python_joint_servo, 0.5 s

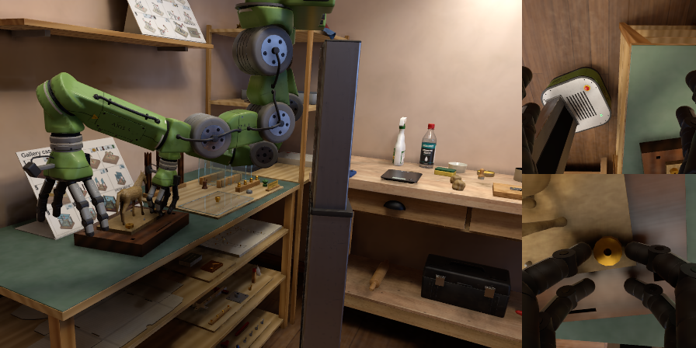R joints -14 -18 31 92 140 117 -95, 439 -112 888, 16 3 -99, -34 -93 -8, 28, tips 19 -22 147, 18 22 146, -18 22 147, -18 -22 147. L joints 35 -9 77 45 120 148 -119, 439 450 1046, 0 0 -100, 92 -39 0, 126, tips 18 74 147, 18 -74 147, -18 -74 147, -18 74 147. Torso joints 824. Base. Camera -18 1244 1356, 8 -97 -23, -99 -10 4
right.servo_j([-0.237, -0.307, 0.535, 1.599, 2.447, 2.046, -1.662])
right.gripper.move(0.028)
right.move_thumb(0.019, -0.022, 0.147)
right.move_index(0.018, 0.022, 0.146)
right.move_middle(-0.018, 0.022, 0.147)
right.move_ring(-0.018, -0.022, 0.147)
left.servo_j([0.613, -0.158, 1.343, 0.782, 2.088, 2.588, -2.071])
left.gripper.move(0.126)
left.move_thumb(0.018, 0.074, 0.147)
left.move_index(0.018, -0.074, 0.147)
left.move_middle(-0.018, -0.074, 0.147)
left.move_ring(-0.018, 0.074, 0.147)
torso.move(0.824)
base.move(0.000, 0.000, 0.000)

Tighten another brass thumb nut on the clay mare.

right.servo_j([-0.240, -0.312, 0.534, 1.605, 2.449, 2.036, -1.663])
right.gripper.move(0.005)
right.move_thumb(0.019, -0.007, 0.141)
right.move_index(0.018, 0.002, 0.139)
right.move_middle(-0.018, 0.001, 0.139)
right.move_ring(-0.018, -0.001, 0.139)
